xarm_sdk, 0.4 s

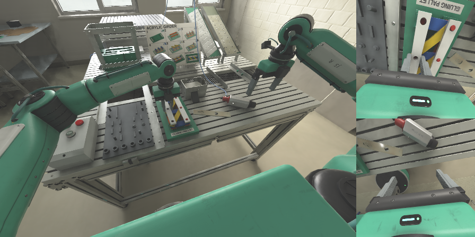R 449 -491 181, 0 -1 -100, 0 -100 1, 110. L 574 -111 71, 0 0 -100, 1 -100 0, 25. Camera 131 -26 483, 65 -20 -74, -30 -95 0
right.set_servo_cartesian([449.2, -490.9, 181.2, 179.7, -0.1, 0.0])
right.set_gripper_position(850)
left.set_servo_cartesian([574.0, -111.0, 71.3, 179.9, -0.1, 0.6])
left.set_gripper_position(191)

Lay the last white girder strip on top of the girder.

right.set_servo_cartesian([449.2, -490.8, 181.3, 179.7, -0.1, 0.0])
left.set_servo_cartesian([573.4, -111.2, 62.7, 179.9, -0.1, 0.6])
left.set_gripper_position(6)
